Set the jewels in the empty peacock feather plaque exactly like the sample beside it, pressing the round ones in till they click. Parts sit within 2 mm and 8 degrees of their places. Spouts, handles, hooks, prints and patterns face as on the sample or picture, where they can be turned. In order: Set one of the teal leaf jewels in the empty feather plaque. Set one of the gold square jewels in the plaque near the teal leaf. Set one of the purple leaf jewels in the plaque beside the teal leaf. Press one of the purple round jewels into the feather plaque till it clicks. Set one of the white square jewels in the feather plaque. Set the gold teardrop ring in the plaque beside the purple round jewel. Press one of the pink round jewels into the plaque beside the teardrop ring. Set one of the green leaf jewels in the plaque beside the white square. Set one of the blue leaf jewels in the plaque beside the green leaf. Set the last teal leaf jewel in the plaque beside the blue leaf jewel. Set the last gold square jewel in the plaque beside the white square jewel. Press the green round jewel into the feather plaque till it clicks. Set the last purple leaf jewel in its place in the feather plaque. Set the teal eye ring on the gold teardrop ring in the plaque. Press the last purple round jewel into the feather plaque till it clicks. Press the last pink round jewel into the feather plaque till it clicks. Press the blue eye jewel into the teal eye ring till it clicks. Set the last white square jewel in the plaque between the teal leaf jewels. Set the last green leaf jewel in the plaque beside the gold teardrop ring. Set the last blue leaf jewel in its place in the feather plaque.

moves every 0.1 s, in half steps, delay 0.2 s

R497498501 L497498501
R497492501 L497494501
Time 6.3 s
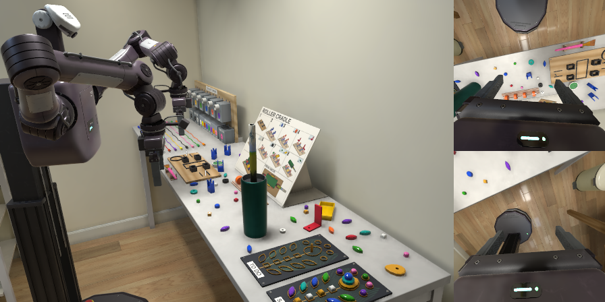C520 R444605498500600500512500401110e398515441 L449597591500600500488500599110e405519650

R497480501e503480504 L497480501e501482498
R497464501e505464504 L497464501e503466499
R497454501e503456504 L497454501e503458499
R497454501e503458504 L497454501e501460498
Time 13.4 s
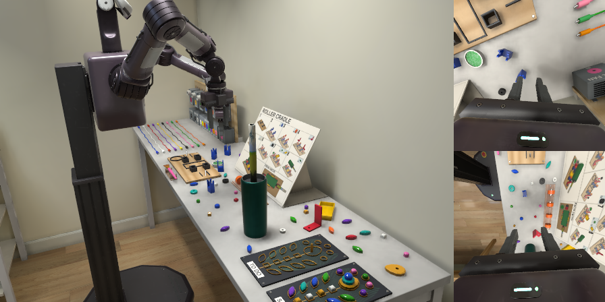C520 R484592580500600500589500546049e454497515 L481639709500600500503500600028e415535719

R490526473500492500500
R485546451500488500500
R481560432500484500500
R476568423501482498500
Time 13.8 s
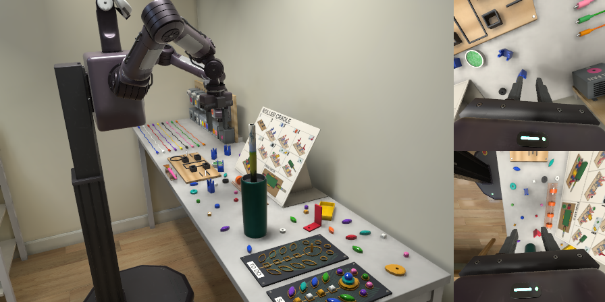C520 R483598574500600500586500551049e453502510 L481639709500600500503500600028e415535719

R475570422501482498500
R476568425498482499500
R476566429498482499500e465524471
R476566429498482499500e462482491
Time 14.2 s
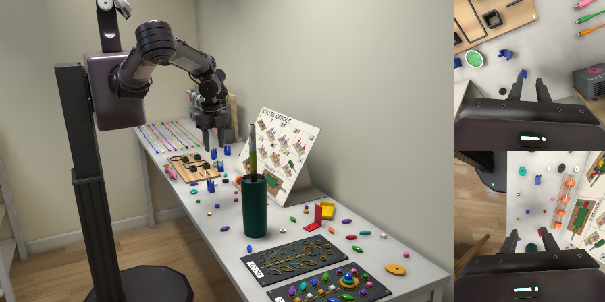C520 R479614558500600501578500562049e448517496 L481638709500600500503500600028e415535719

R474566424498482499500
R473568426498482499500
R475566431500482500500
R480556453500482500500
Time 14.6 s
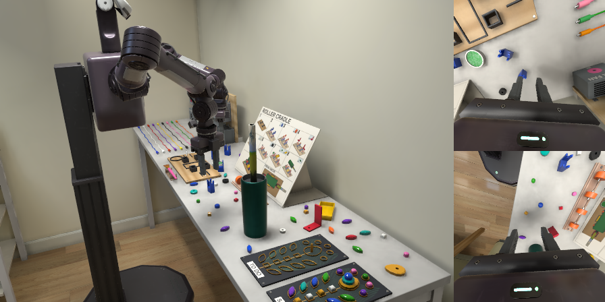C520 R474629542500600500569500573049e440512494 L481639709500600500503500600028e415535719

R489542482498484499500
R497526525498484499500
R505512564500486500500
R508504577500488500500
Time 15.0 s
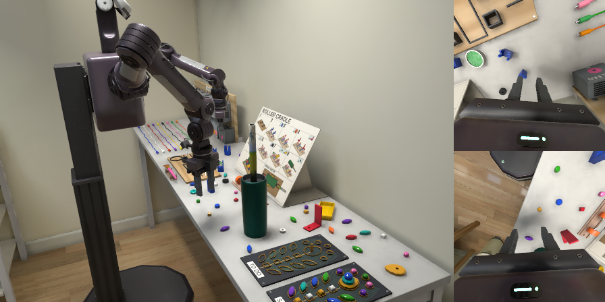C520 R472638536500600500560500580049e443516494 L481638709500600500503500600028e415535719

R507500570500490500500
R506498562500492500500
R506496554500494500500e511658501
R504496539e516606514
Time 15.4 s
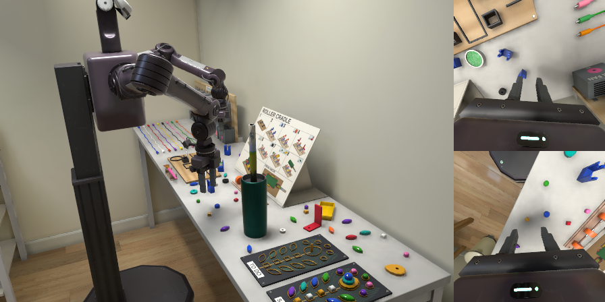C520 R474639552500600500552500585049e449542490 L481639709500600500503500600028e415535719

R502498529498496499500e526548519
R503500528498496499500e531522519
R503498528500496500500e532512522
R503498528e532506522
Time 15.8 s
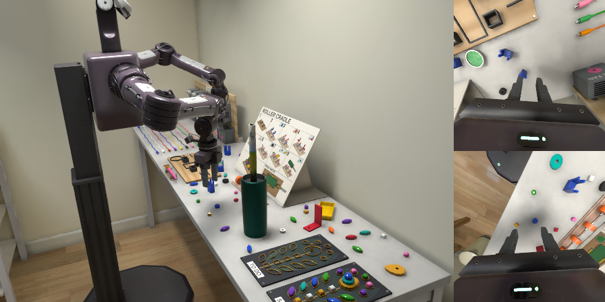C520 R475639560500600500550500587049e453556493 L481639709500600500503500600028e415535719

R502498525500498500500e530506521
R502498525500496500500e531504523
R504500539500494500500e544504534
R510500564500492500500e565504555
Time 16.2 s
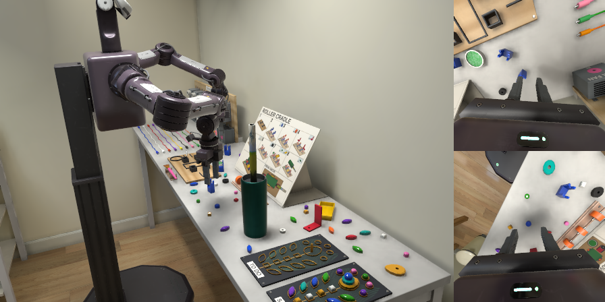C520 R476639567499600500547500588049e459557498 L481639709500600500503500600028e415535719

R512502583500490500500e575510575
R514504597501488498500e578506589
R513506603501488498500e576494602
R513508605500488500500e571480613
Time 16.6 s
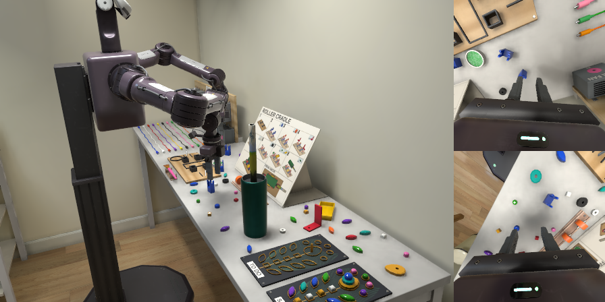C520 R478640581499600500541500591049e474558513 L481639709500600500503500600028e415535719

R513512605500486500500e560474617
R515516604500486500500e548470620
R514520602501488498500e535466618
R514526602501488498500e522486614
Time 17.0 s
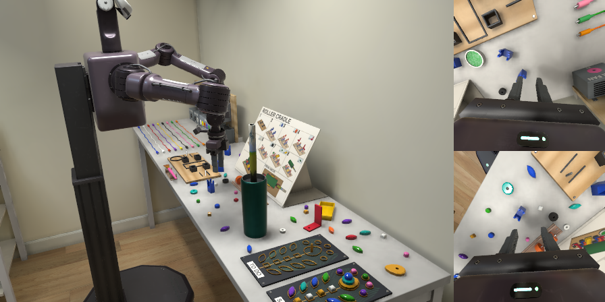C520 R481643604499600500532501595049e487552538 L481639709500600500503500600028e415535719

R514534597502488501500e509512608
R509544584502488501500
R507548565503490499500
R505540537
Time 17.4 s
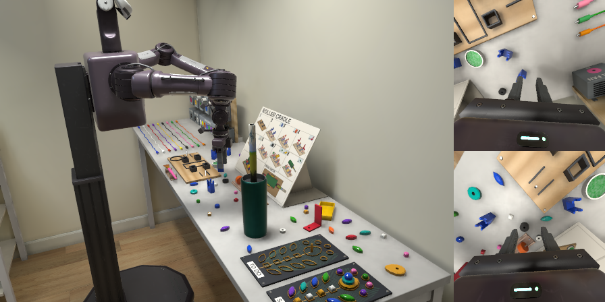C520 R485650626499600500523501597049e489553561 L481639709500600500503500600028e415535719

R502528514
R499514502
hold
hold
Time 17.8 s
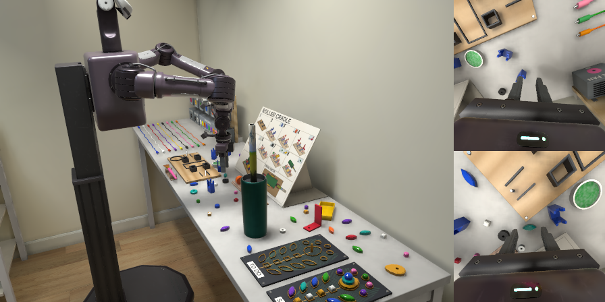C520 R486658634499600500520500598049e488557567 L481639709500600500503500600028e415535719

hold
hold
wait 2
R499510497498498499500
R500520496
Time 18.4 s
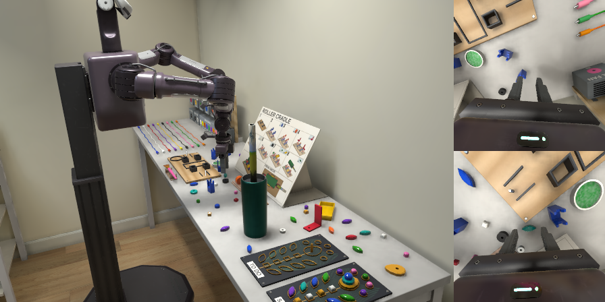C520 R486658634500600500520500598049e488557567 L481639709500600500503500600028e415535719

R499524497
R499524497500500500460
R499516497500500500460
R499506497502500501460
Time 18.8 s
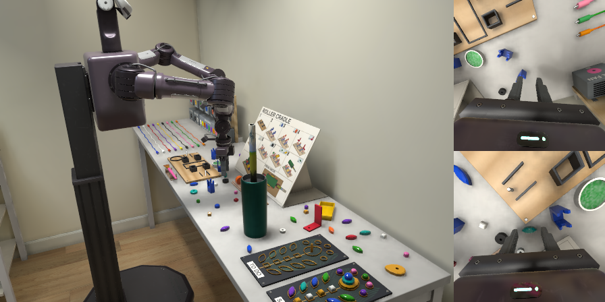C520 R486663634500600499519501598049e487559569 L481639709500600500503500600028e415535719

hold
R496500498500500500460
R496498498500500500466
hold
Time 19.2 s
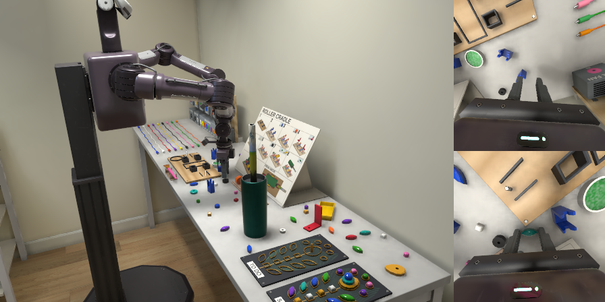C520 R486664634499600500519500598034e487560568 L481639709500600500503500600028e415535719

hold
hold
R499480497
R496458494
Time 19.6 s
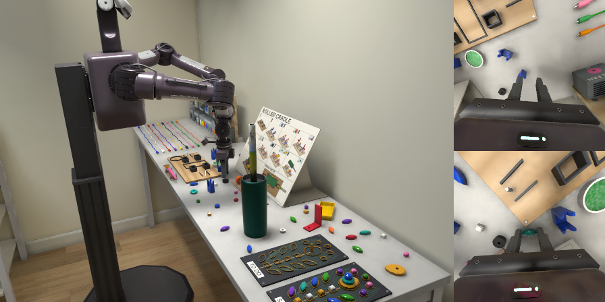C520 R486664634499600500519500598033e487560568 L481639709500600500503500600028e415535719

R491432476
R489414457
R500406443e507442442
R515410439e503420442
